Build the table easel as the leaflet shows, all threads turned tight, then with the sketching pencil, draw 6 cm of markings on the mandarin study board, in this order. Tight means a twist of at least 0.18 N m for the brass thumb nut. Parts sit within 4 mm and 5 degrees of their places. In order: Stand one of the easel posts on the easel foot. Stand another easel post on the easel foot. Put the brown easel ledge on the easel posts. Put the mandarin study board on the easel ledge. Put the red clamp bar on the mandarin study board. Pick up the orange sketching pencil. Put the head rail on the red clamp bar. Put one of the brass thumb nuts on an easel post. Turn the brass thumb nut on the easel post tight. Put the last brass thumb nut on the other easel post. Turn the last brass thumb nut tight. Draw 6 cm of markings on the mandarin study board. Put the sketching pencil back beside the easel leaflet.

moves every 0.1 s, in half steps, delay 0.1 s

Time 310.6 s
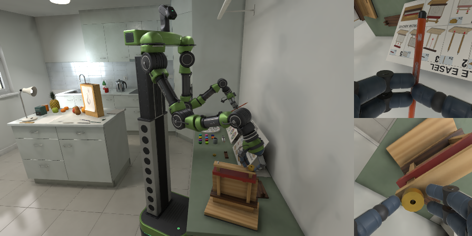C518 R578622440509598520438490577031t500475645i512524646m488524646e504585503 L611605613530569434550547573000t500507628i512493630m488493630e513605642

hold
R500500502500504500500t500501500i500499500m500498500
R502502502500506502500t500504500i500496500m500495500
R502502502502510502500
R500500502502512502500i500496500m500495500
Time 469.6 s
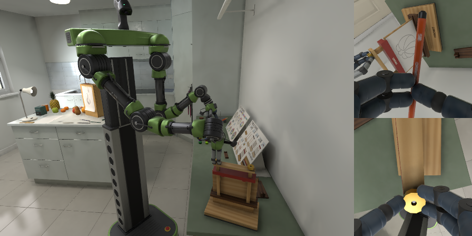C518 R544623456509598520462522410015t500482644i512513646m488516646e456573470 L554605531512569429568547557000t500507628i512493630m488493630e466605584

R496496500502516504500
R496496500502516502500
Ri500481491
hold
R496496502500502500500
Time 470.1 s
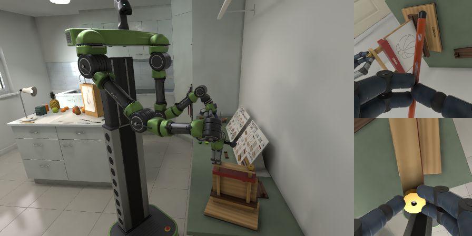C518 R544623456509598520456522413015t500482644i512513645m488516646e455574471 L554605531512569429568547557000t500507628i512493630m488493630e466605584

hold
hold
hold
hold
R496496500
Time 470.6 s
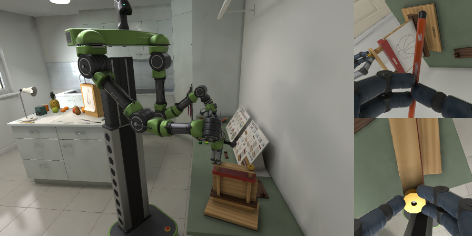C518 R544623456509598520456522413015t500482644i512513645m488516646e455574471 L554605531512569429568547557000t500507628i512493630m488493630e466605584

hold
hold
hold
Rt500519492i500486494m500479491
Rt500507498i500495499m500493498
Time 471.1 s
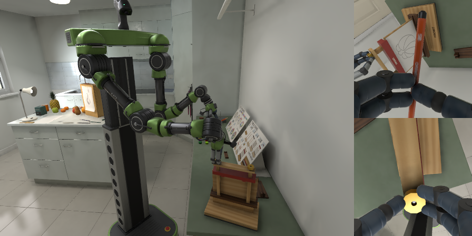C518 R544623456509598520456522413015t500482644i512513645m488516646e455574471 L554605531512569429568547557000t500507628i512493630m488493630e466605584

Rt500499500i500501500m500501500
Rt500498500i500502500m500502500
Rt500497500i500503500m500502500
Rt500496500i500504500m500503500
Rt500492501i500511500m500508500
